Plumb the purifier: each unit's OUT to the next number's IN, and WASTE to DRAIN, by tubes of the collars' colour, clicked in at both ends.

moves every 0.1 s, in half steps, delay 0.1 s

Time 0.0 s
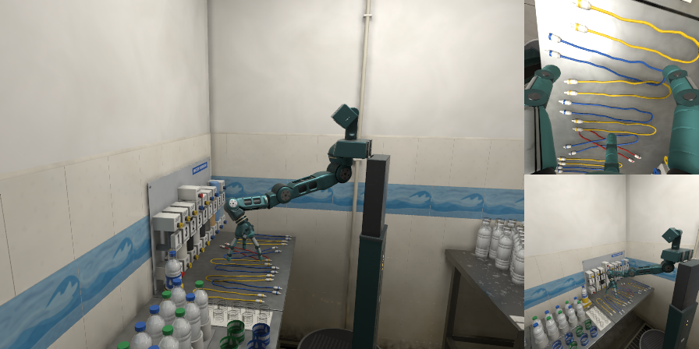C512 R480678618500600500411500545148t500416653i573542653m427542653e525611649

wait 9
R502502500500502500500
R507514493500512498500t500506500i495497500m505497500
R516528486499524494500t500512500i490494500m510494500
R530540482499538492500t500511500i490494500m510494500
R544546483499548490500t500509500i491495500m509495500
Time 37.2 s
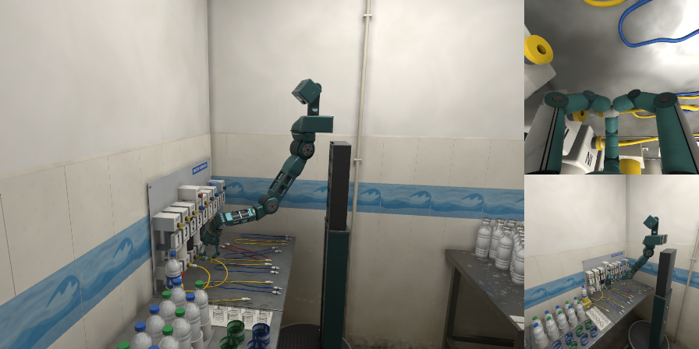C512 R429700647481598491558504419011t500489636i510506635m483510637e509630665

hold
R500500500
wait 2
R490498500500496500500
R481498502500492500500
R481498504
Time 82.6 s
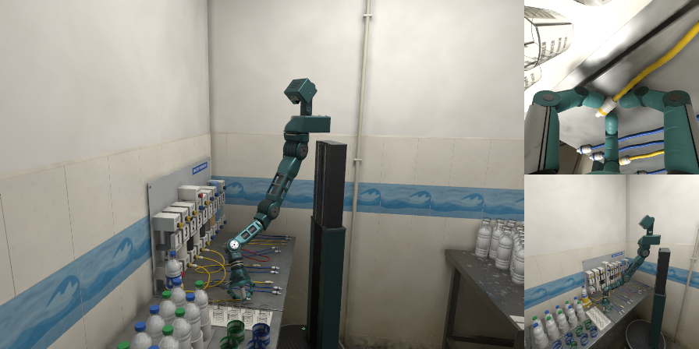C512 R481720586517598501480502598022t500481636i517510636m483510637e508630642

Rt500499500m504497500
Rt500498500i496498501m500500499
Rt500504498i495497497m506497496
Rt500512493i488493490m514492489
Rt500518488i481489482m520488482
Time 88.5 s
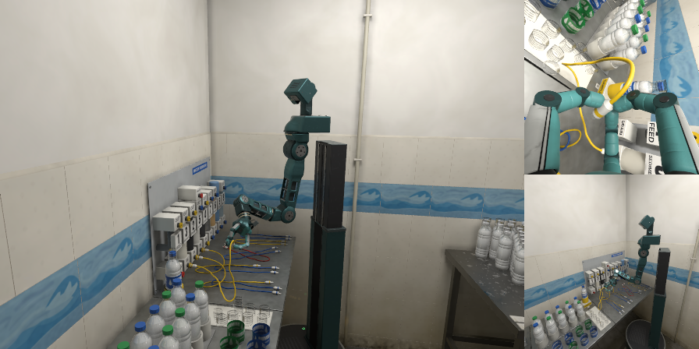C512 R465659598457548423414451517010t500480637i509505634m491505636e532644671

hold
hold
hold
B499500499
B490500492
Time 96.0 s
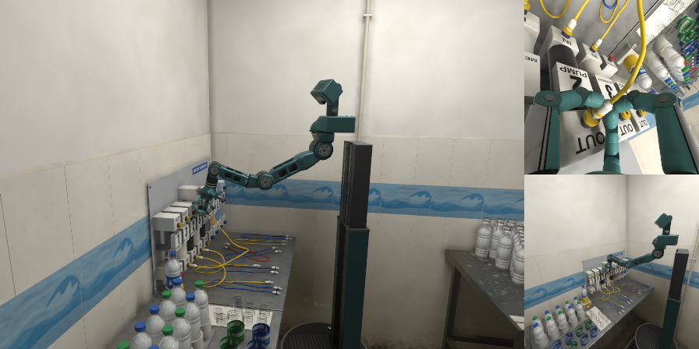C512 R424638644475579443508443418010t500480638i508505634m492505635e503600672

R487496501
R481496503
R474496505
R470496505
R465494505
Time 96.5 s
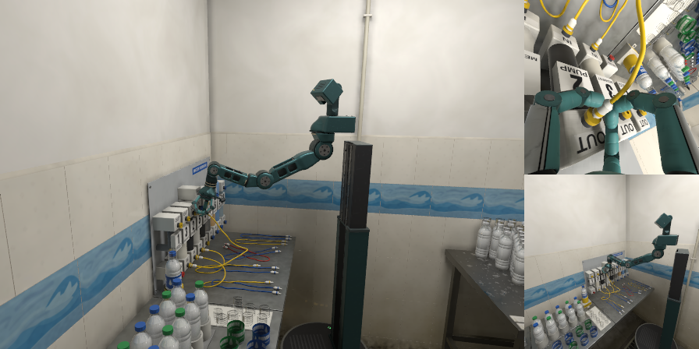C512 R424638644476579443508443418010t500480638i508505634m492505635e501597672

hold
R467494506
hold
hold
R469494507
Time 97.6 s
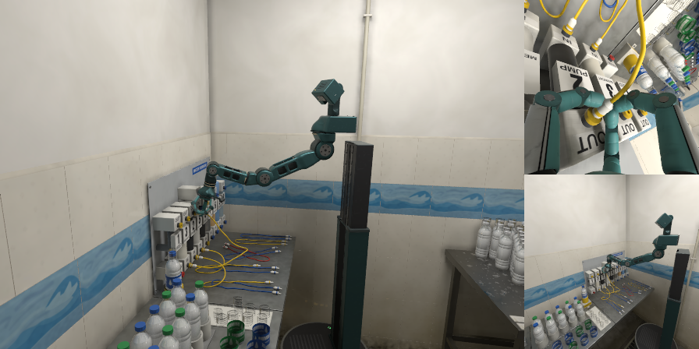C512 R422638644476579443508443418009t500480638i508505635m492504635e500595672

R468492509
hold
hold
hold
hold
R478494506
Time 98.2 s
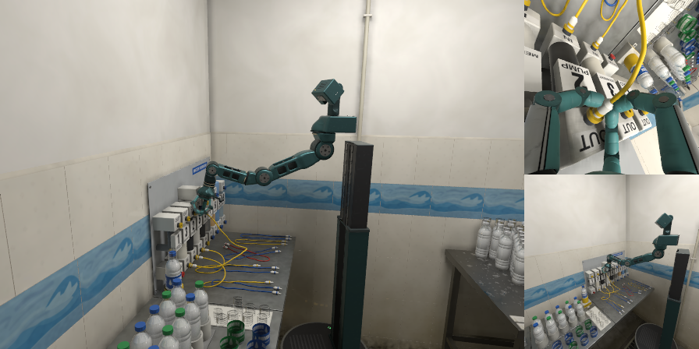C512 R422638644476579443508443418009t500480638i508505635m492504635e500595672

R488496504
R497498501
R505498498
R507500499
hold
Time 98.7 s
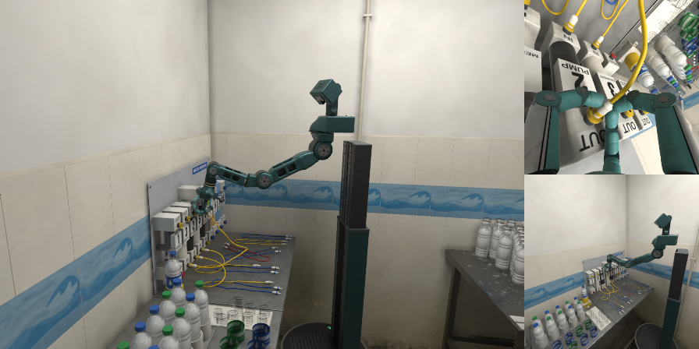C512 R422638644474578443508443418009t500480638i508505634m492505636e502600672

hold
R505498498
hold
hold
Rt500518488i489493489m512493487
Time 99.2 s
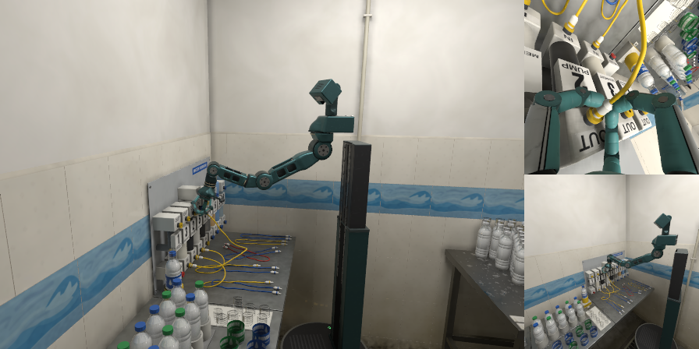C512 R423638644475578443508443418009t500480638i508505634m492505635e502600672

R503500497500500500500t500506494i502501497m499501496
R503500499t500498498i511506502m489506501
R504500502t500497499i513508503m487507502
R504500502t500497499i513508504m488507503
R501500503i506504502m490506502
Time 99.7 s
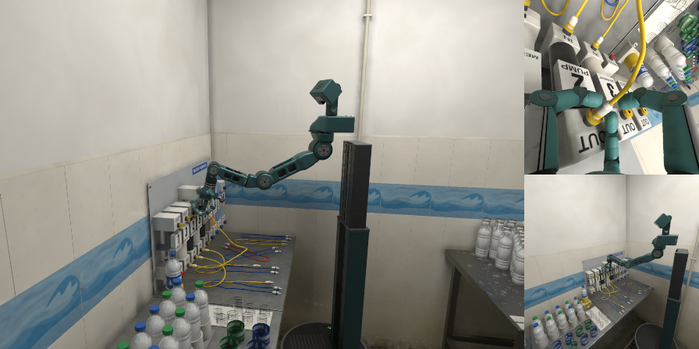C512 R423638644475578443508443418029t500477637i519511636m481511636e502600672

R500500504i501501501
R501498507t500500501i499499500
R504492510
R511484515t500501500m499501500
R521476517m502499500
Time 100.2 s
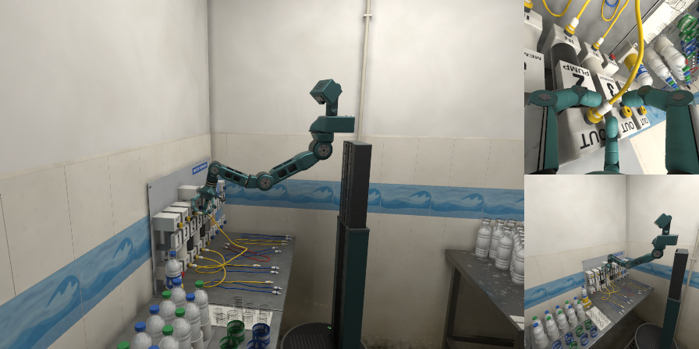C512 R425637646474578443508443418034t500476637i521512637m475514637e503602673

R526474515m504498500
R520484508
hold
Rm502499499
hold
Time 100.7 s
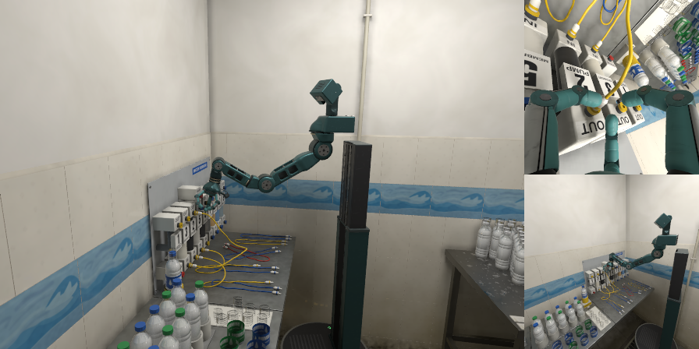C512 R428633648474578443508443418031t500477636i521512637m479512637e505604674

R500500500
hold
R516502498498500506500
R540504493494502515500
R571514497492506520500
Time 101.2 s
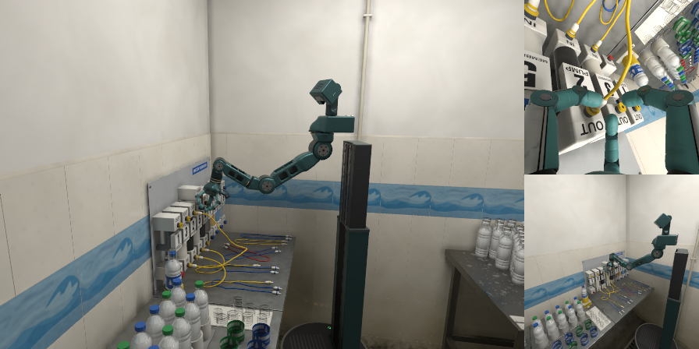C512 R431634647471576442510442419030t500477636i521512637m480512636e508610675

R596524507489510521500
R611534524489514517500
R608542542489520511500
R596548557490524502500
R585556567491526496500
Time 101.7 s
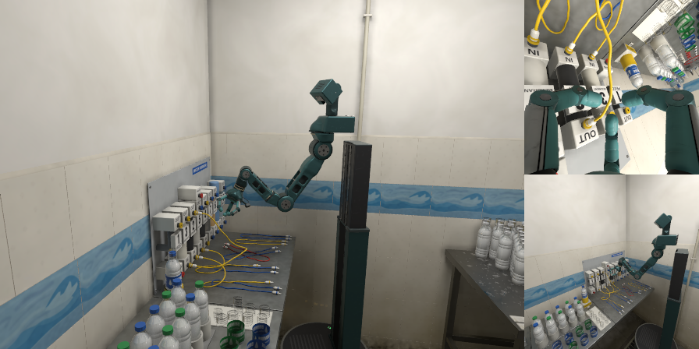C512 R457642654453566442506437423030t500477636i521512637m480512636e536635680

R576560573490530492500
R569560578491532490500
R568556582494532489500
R567554584495532487500
R569550585495534487500
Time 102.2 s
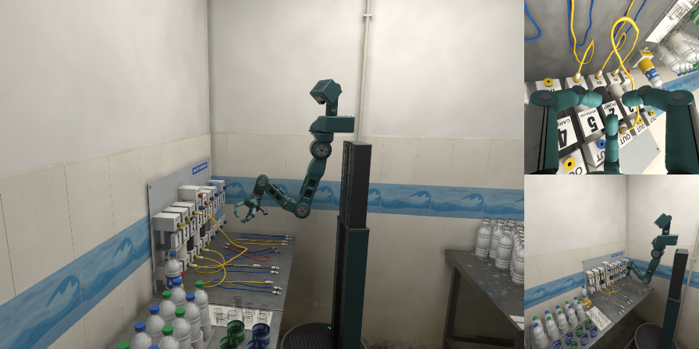C512 R475657675443567452480432429030t500477636i521512637m480512636e559643686

R568548587495534487500
R569544585497534486500
R571542584497534486500
R576540583497536486500
R579538582496538488500
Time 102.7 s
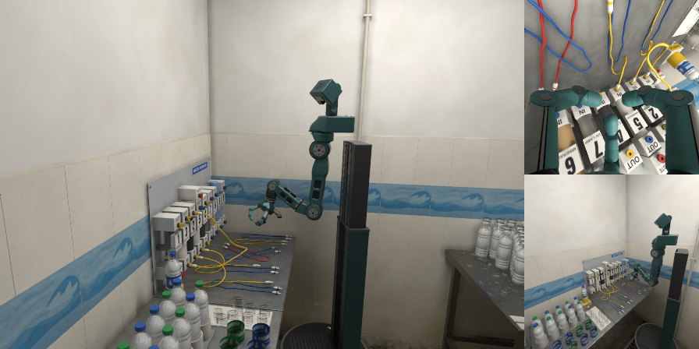C512 R494669697439572467452433443030t500477636i521512637m480512636e576645685

R579536580496538488500
R582534579497540486500
R573530569497536486500
R557522552498528488500
R535514532500518494500
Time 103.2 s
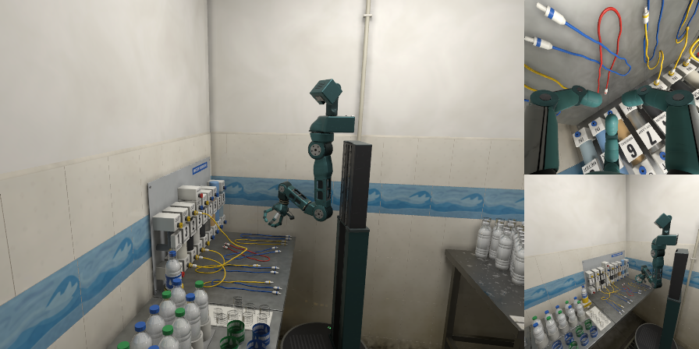C512 R513677715439577484431437464030t500477636i521512637m480512636e583645679

R514506512
hold
hold
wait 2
R499500502
hold
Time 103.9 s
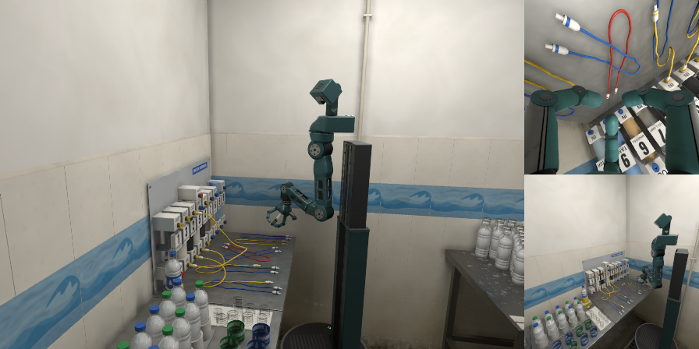C512 R515677717439578486429438466030t500477636i521512637m480512636e584645678

R497500501
hold
hold
hold
B500500504
B500500516
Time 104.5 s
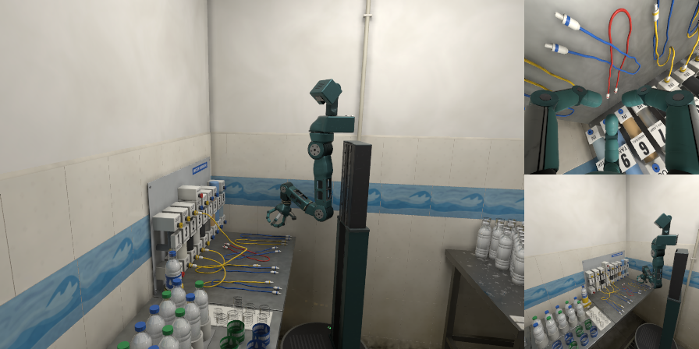C512 R515677717439578486429438466030t500477636i521512637m480512636e584645678

B500500535
B500500553
B500500564
R499500497 B500500569
B500500569
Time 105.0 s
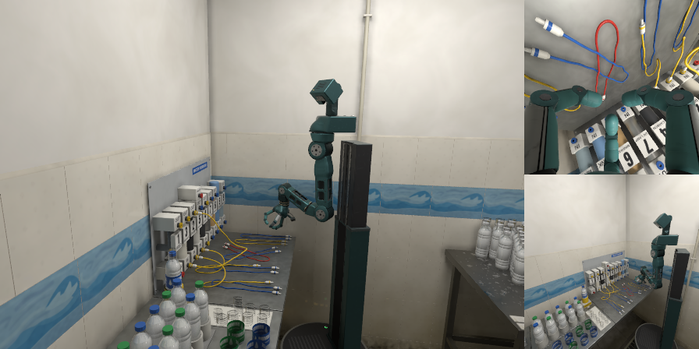C512 R511677704442578477435438455030t500477636i521512637m480512636e585645676

B499500564
B499500552
B499500537
B500500520
R499500499 B505500506
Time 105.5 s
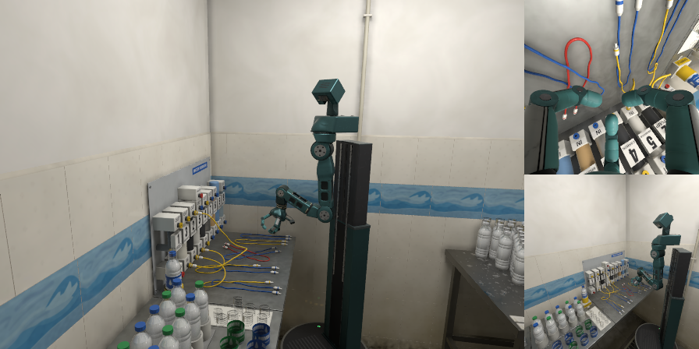C512 R509677688447578466445438444030t500477636i521512637m480512636e587645674

R497502497 B517500499
R493502496 B533500498
B547500499
B557500500
B562500500
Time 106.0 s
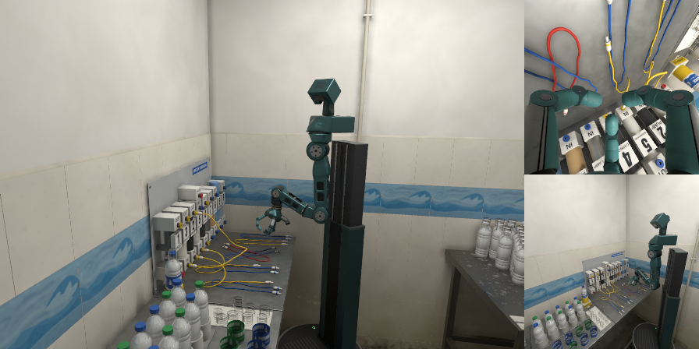C512 R496677682447578466445438444030t500477636i521512637m480512636e571645667

B561500500
B555500500
B546500500
B533500500
B517500500
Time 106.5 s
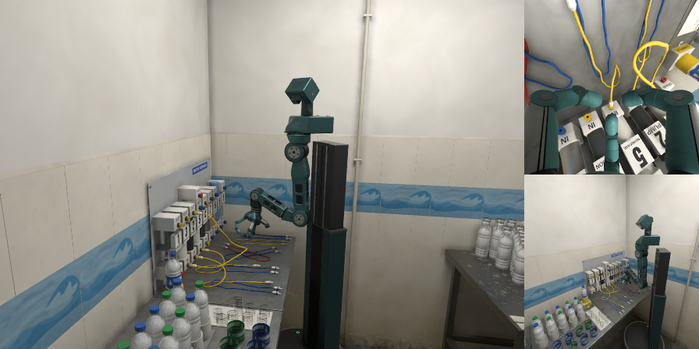C512 R469677670448578466445439444030t500477636i521512637m480512636e547645657

hold
hold
R517496505499502501500
hold
hold
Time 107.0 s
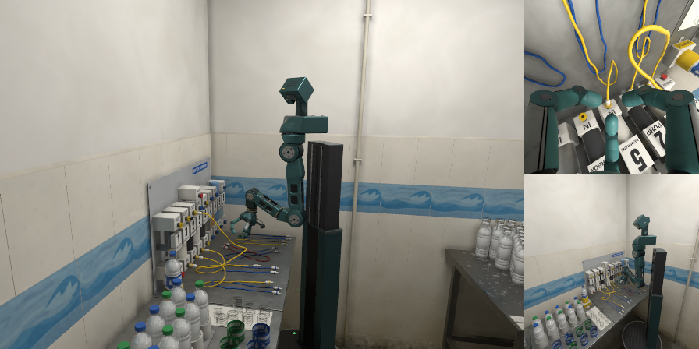C512 R469677670447578466445438444030t500477636i521512637m480512636e546645657

hold
hold
hold
hold
hold
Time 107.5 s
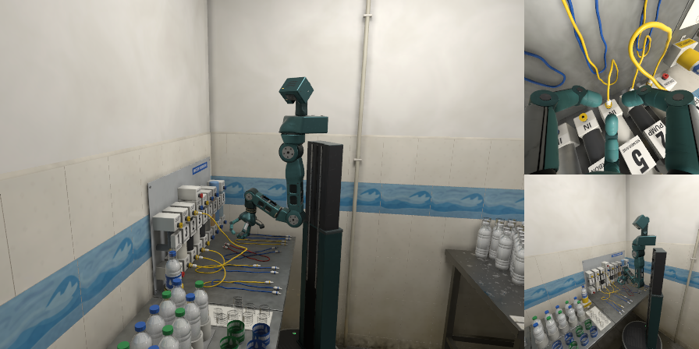C512 R466678670448578466444439444030t500477636i521512637m480512636e545645657

R519506520501510499500
R530514547501522493500
R547524576501534490500
R559528595501542487500
R567530605502546486500
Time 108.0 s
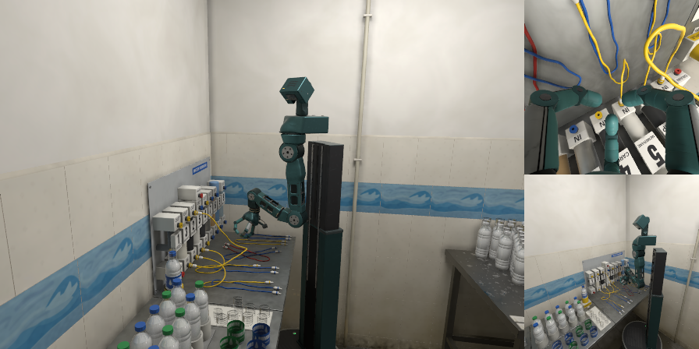C512 R474681680446581476433442455030t500477636i521512637m480512636e546645654

R568528606504548484500
R571524600505550486500
R578520596505550486500
R583516593506548484500
R589512590508548486500
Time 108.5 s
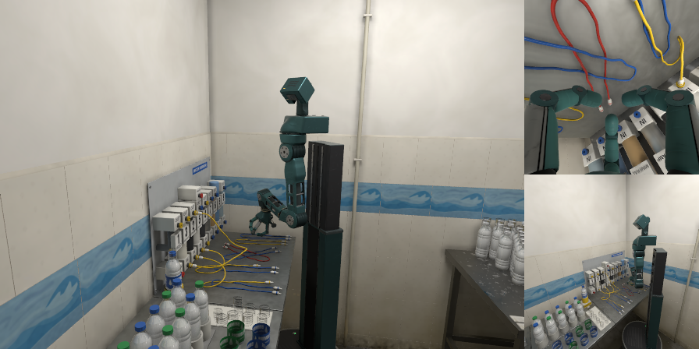C512 R494687706451587500413452487030t500477636i521512637m480512636e542645652

R593508585507546487500
R597508584507546487500
R597510584507548487500
R596514582505548486500
R593524582502548486500
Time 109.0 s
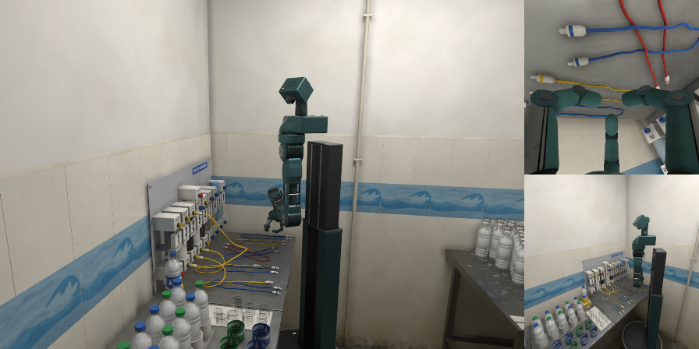C512 R518689727466591522410461522030t500477636i521512637m480512636e538645658

R587536583498548487500
R579554583494550489500
R566566579491548492500
R545564560490538493500
R527550538491526495500
